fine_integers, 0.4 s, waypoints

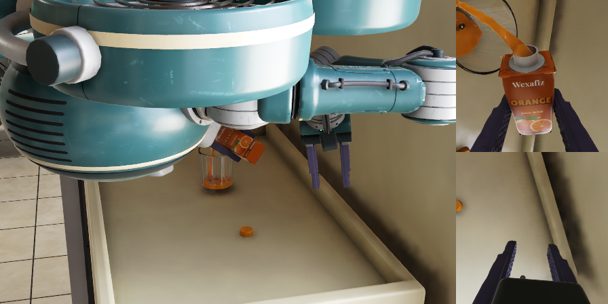R 336 -195 1157, 34 1 -94, 38 -91 13, 40. L 471 64 1125, 56 -57 -60, 57 -27 78, 47. Camera -660 -596 1631, 79 49 -37, 52 -85 0
33603,-19452,115721,29667,6284,5257,3993,47054,6446,112526,19617,10691,3128,4685

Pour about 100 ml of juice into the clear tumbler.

33605,-19467,115691,29663,6262,5217,3993,47440,6369,112777,19163,11426,2764,4090
